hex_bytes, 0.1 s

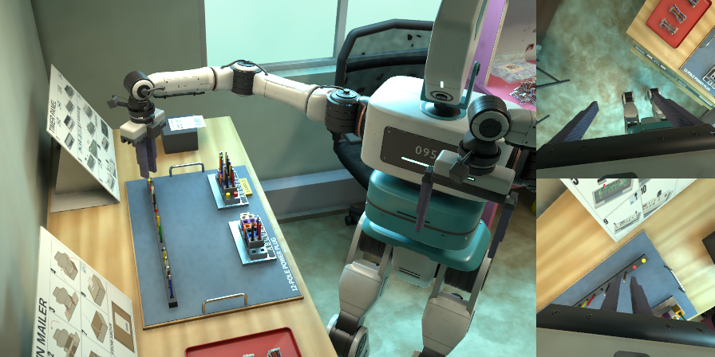R -313 915 1313, 0 100 0, 49 0 87, 22. L 371 721 830, 0 100 0, -86 0 51, 128. Base. Camera 1035, 1 58 81, 100 -2 0

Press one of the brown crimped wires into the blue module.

8057FD84D800800800D4C800800800800800800000800800800
